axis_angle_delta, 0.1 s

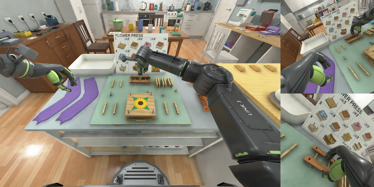R 647 1 871, 0 0 -100, 100 1 0, 38, tips 15 20 124, 24 73 125, 6 73 125, -10 40 66, -21 39 59. L 416 311 981, 0 -27 -96, -100 -1 0, 24, tips 15 -28 124, 24 -67 125, 6 -67 125, -10 -40 67, -22 -39 60. Base. Head 0 46. Camera 103 2 1259, 70 0 -72, 0 -100 0

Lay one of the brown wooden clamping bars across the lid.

right position: 0.0 0.0 -0.3; thumb: 0.0 0.1 0.0; index: 0.0 0.0 0.0; middle: 0.0 -0.1 0.0; ring: 0.0 0.0 0.0; little: 0.1 0.0 0.0
left position: 0.0 0.0 0.0; gripper: 2.4; thumb: 0.0 0.1 0.0; index: 0.0 0.0 0.0; middle: 0.0 0.0 0.0; ring: 0.0 0.0 0.0; little: 0.0 0.0 0.0
base: 0.0 0.0 0.0
head: 0.1 0.0
